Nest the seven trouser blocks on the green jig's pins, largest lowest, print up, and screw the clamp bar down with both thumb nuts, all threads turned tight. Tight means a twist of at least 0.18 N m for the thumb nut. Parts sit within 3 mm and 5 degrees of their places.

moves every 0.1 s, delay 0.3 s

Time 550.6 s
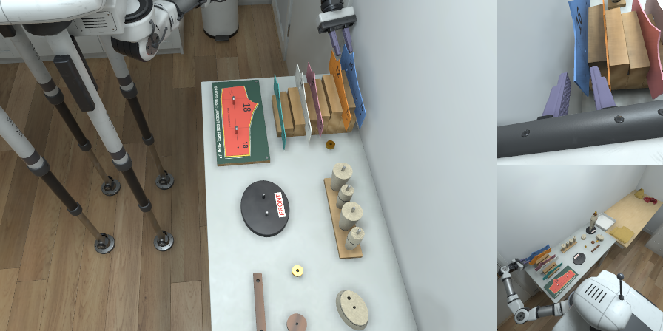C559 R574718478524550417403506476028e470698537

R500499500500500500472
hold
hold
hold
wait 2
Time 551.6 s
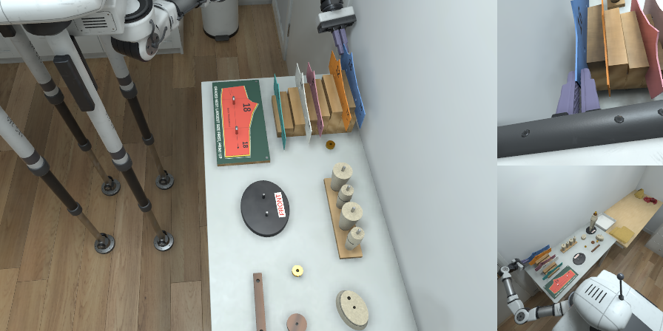C559 R573718479524550417403506476005e470698537

R501473496
R501469497
R502474499
R503487500
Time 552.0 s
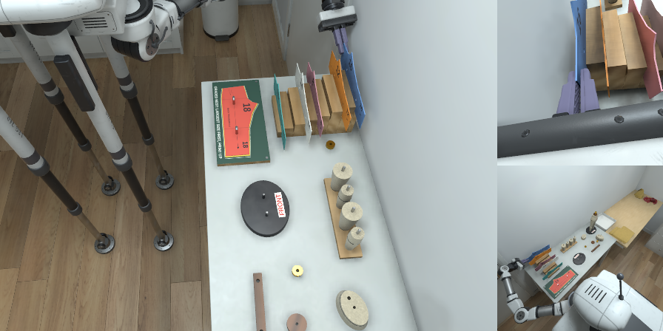C559 R573716478521552417403505478004e471696537

hold
R502499500
R502499500
R502498500
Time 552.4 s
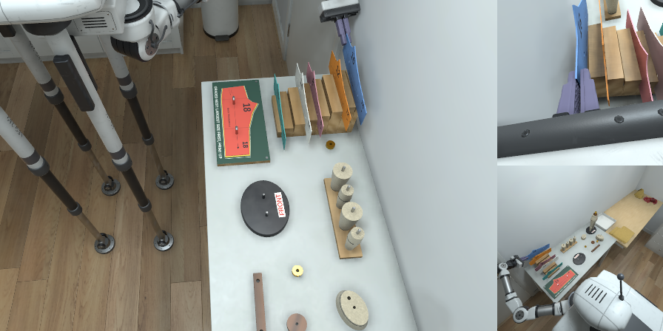C559 R573707477521551417403506478004e472691537

R503492500
R502487500e496492503
R502489501
hold
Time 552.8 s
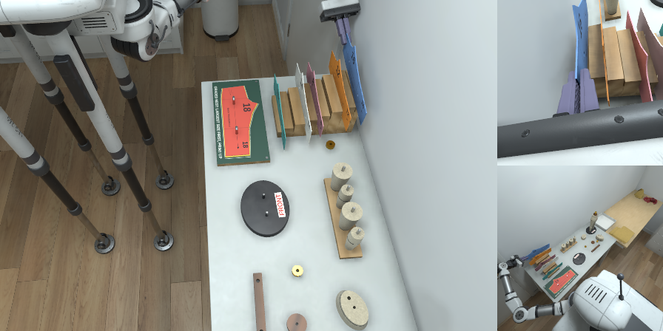C559 R573706477521551417403506478004e472691537

hold
hold
hold
R496484499500503494500
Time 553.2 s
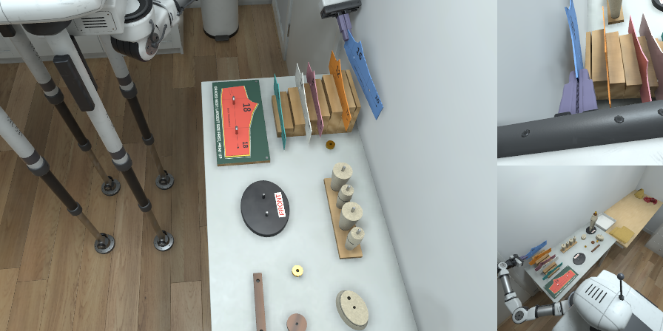C559 R573703477524551417403506476001e471689538

R490468498500506489500
R482462498499506493500
R475471498498503503500
R464491497497501515500
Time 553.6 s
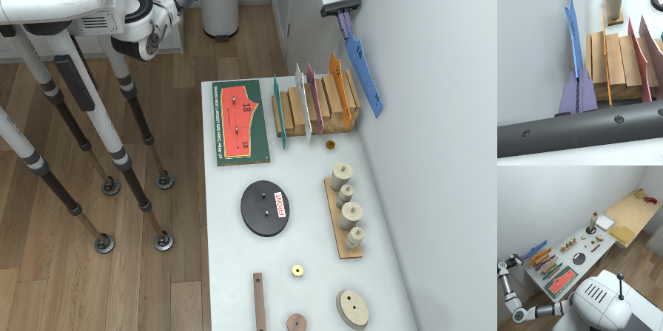C559 R573701477524550417403509477001e471689538

R453510496497500523500
R445524495497500529500e473500513
R441530495496500531500e472504513
R440533495496500532500e471506512
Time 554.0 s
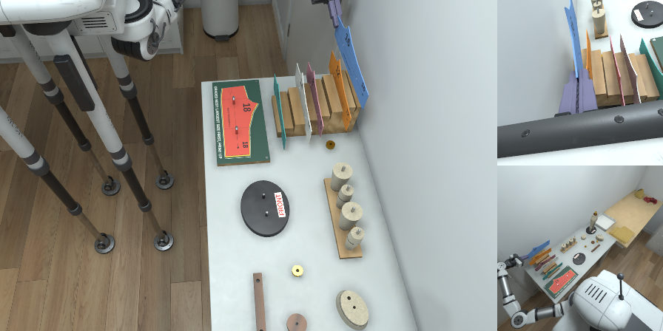C559 R560691476517549414402502482001e466685541

R440533495496500532500e469509511
R440534495496500532500e471510509
R442533495496500532500e470510508
R443532496496500532500e473509506
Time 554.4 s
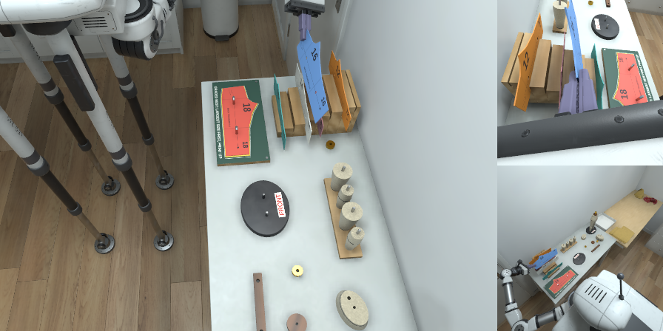C559 R537702474496548412410461482001e454686546

R444532496496500532500e473509505
R446531496496500532500
R448531496496500531500
R454530496496500529500
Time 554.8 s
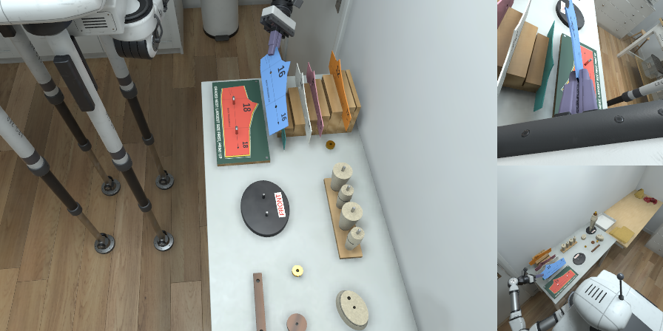C559 R514715472478537410435425485001e442690550

R461530497497500525500
R474530498498500517500
R486528499499500509500
R495518500
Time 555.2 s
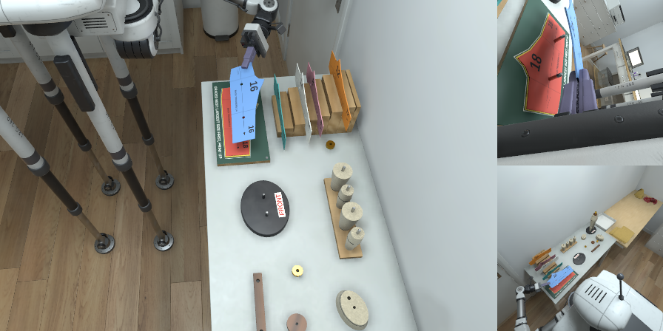C559 R494727471466521408471405489001e431695551

hold
hold
hold
R500501500500498500500e497495501
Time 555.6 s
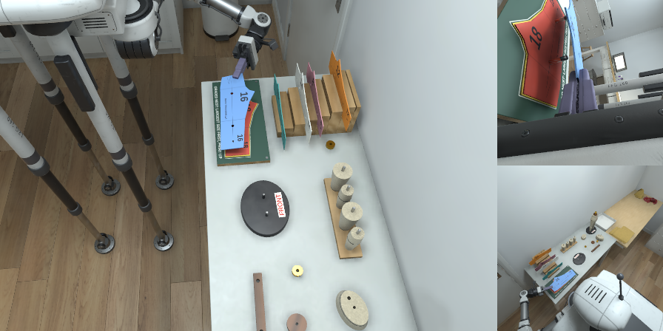C559 R489736470464515408483402491001e428700551

R501502501500495500500e492496501
Re492501500
hold
R500501500
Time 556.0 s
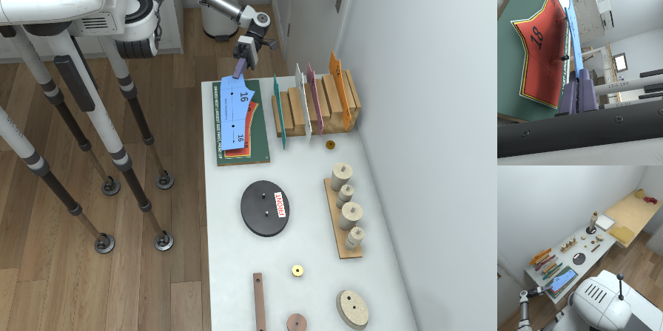C559 R489736470465515407483402490001e428699551

R500502500
R500503500
R500504500
R502504501
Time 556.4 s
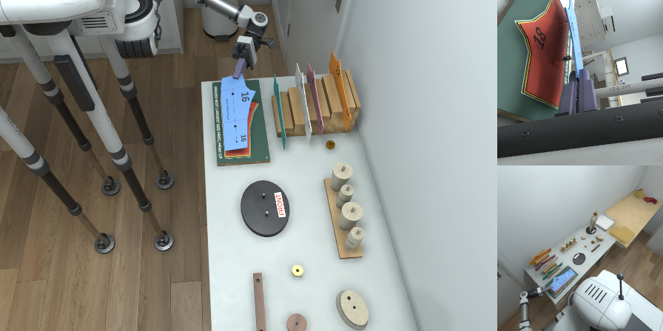C559 R489737471468516407483402489001e426699551

R503503502
R503502502
R502502502
R499502500
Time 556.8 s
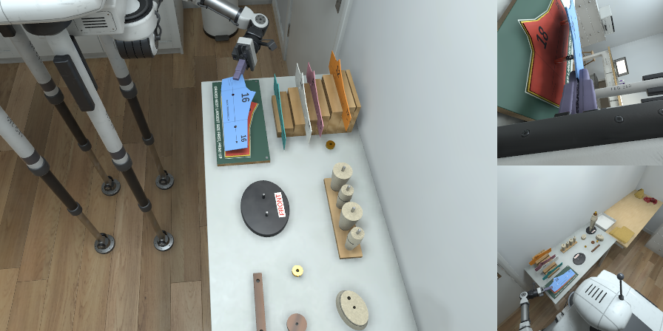C559 R489738471468515407483402490001e426701551

R496503498
R496505498
R498506499
R501506501
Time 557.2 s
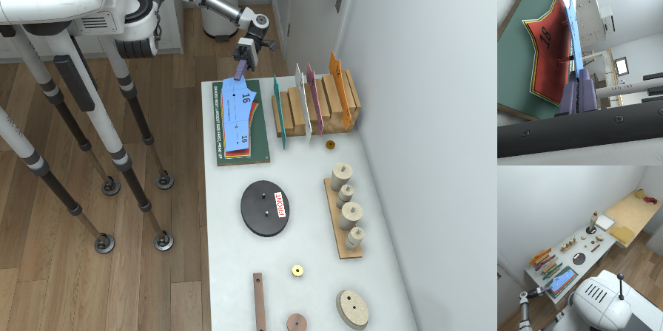C559 R489739471468515407483402490001e427701551

R503504502
R502503501
R500502500
R500502500
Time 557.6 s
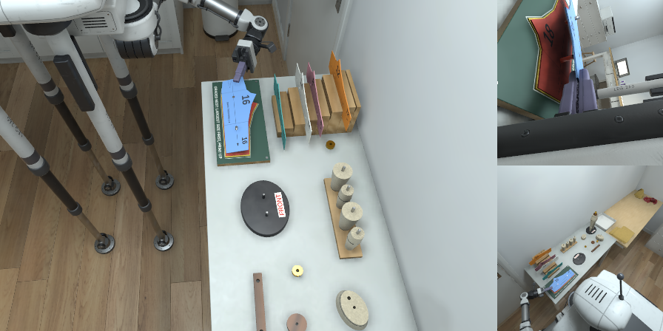C559 R489741471468515406483402490001e426702551

hold
hold
hold
R500500500500500500512
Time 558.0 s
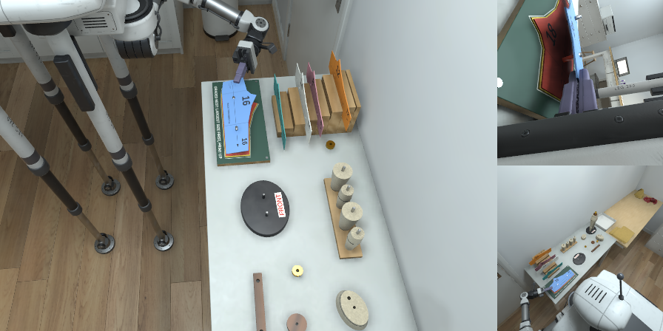C559 R489742471468515407483402490001e427703550

hold
hold
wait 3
R500502501503499501500
R501505502508499502500
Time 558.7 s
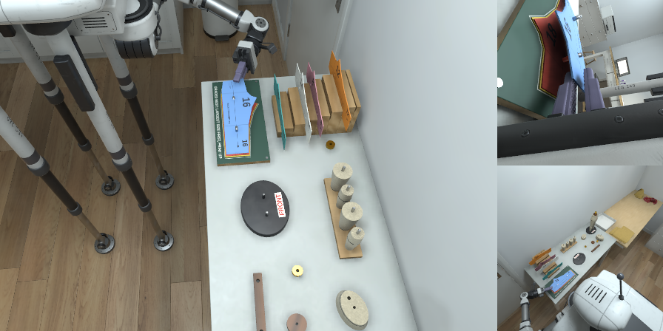C559 R489742471468515407483402490013e427702550

R501507504512499502500
R502508504513499502500
R502507506513498502500
R502505508512498501500
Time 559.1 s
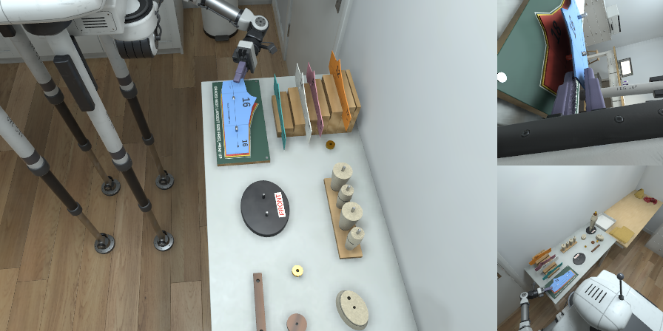C559 R489743472468521408485403483013e427700551

R504503512510499500500
R506501517507500500500
R506499516e503488501
R503499510501500500500e501492501
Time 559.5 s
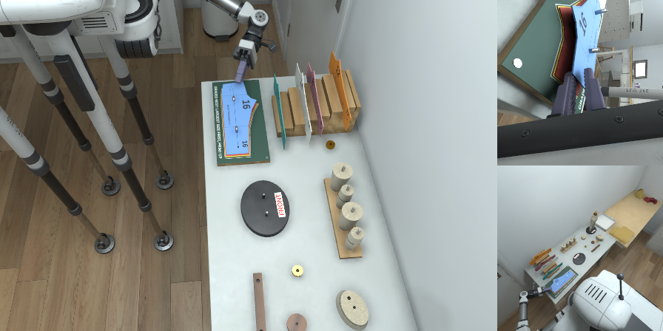C559 R490746474470536412487407466013e428692552

Re499498500
hold
hold
hold
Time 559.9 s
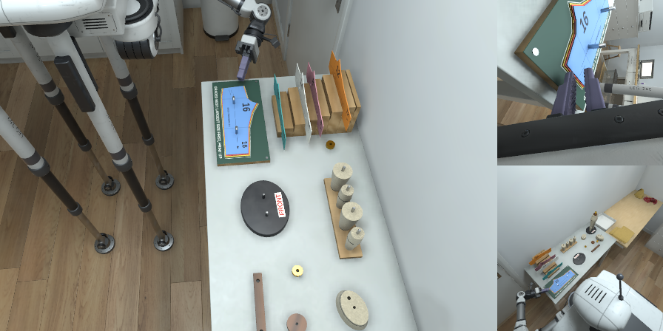C559 R492746479470541414487409461013e429687552

hold
R513496501498502488509
R526492503496503477500
R533489504494504471500
R533489504494504471500
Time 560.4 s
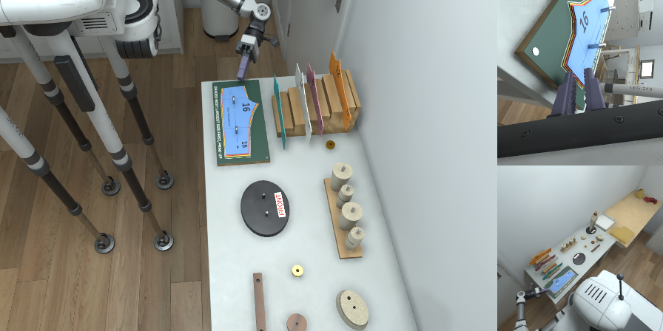C559 R492746479470541414486409462013e429688552

R533489504494504470500
R533489504495504470500
R532489504494504470500
R532489504494504471500e510522495
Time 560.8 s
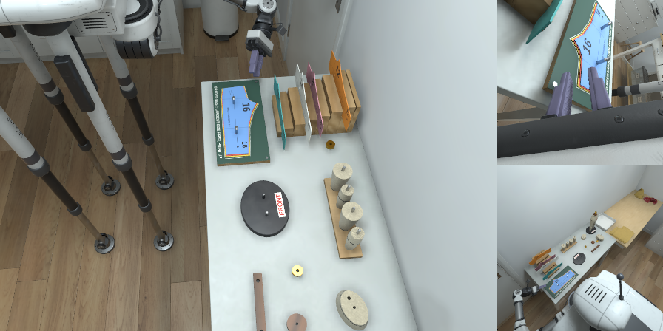C559 R505741481482543412450419471022e430695551

R532489504494504471500e512522494
R532488504495504471500e513522493
R532489503494503471500e513524492
R532488503494503471500
